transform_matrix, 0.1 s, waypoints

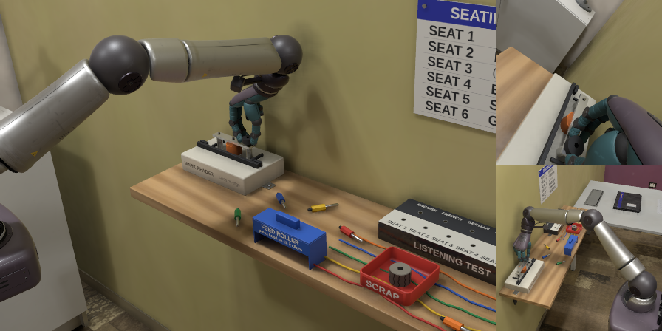R 667 -20 98, 0 0 -100, -5 100 0, 19, tips 14 28 124, 24 62 126, 6 62 125, -10 40 64, -21 39 58. Base. Camera -115 -1101 701, 52 72 -45, 79 -61 -8
matrix: -0.998 -0.055 -0.004 0.667 -0.055 0.998 -0.001 -0.020 0.004 -0.001 -1.000 0.098; gripper: 0.019; thumb: 0.014 0.028 0.124; index: 0.024 0.062 0.126; middle: 0.006 0.062 0.125; ring: -0.010 0.040 0.064; little: -0.021 0.039 0.058
base: 0.000 0.000 0.000

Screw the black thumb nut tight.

matrix: -1.000 -0.029 -0.005 0.667 -0.029 1.000 -0.001 -0.020 0.005 -0.001 -1.000 0.098; gripper: 0.005; thumb: 0.016 0.039 0.122; index: 0.023 0.055 0.124; middle: 0.006 0.058 0.123; ring: -0.010 0.040 0.061; little: -0.020 0.039 0.056
